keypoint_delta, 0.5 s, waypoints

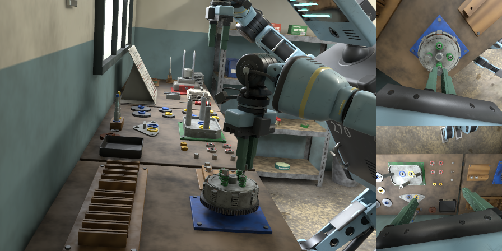R 101 72 1440, 0 100 0, 27 0 -96, 110. L 151 299 915, -1 100 1, 81 0 58, 12. Base. Camera 434, 2 24 97, 100 -8 0

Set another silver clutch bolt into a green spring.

L500508500490501494509501507 B500500500
